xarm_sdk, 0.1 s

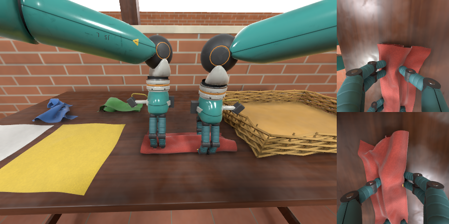R 456 -103 18, 1 0 -100, -100 1 -1, 46, tips 0 -32 145, 12 31 147, -12 31 147. L 458 27 24, -18 0 -98, 98 -2 -18, 27, tips 0 22 144, 12 -22 145, -12 -22 145. Base. Head 0 29. Camera 199 0 260, 88 0 -48, 0 -100 0
right.set_servo_cartesian([455.8, -102.5, 17.7, -179.4, -0.1, -90.3])
right.set_gripper_position(312)
right.move_thumb(0.0, -32.0, 145.4)
right.move_index(11.5, 31.4, 146.8)
right.move_middle(-11.5, 31.3, 146.7)
left.set_servo_cartesian([458.0, 27.0, 24.4, -169.6, 0.0, 89.0])
left.set_gripper_position(179)
left.move_thumb(0.0, 21.5, 144.1)
left.move_index(11.5, -22.3, 145.3)
left.move_middle(-11.5, -21.9, 145.5)
base.move(0.0, 0.0, 0.0)
head.move(0.0, 28.7)

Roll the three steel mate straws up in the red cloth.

right.set_servo_cartesian([455.8, -102.6, 17.3, -179.3, -0.1, -90.5])
right.move_thumb(0.0, -31.7, 145.4)
right.move_index(11.5, 31.2, 146.7)
right.move_middle(-11.5, 31.3, 146.3)
left.set_servo_cartesian([457.9, 27.0, 23.9, -169.6, 0.0, 89.0])
left.set_gripper_position(177)
left.move_thumb(0.0, 22.0, 145.0)
left.move_index(11.5, -22.3, 145.0)
left.move_middle(-11.5, -21.3, 145.5)
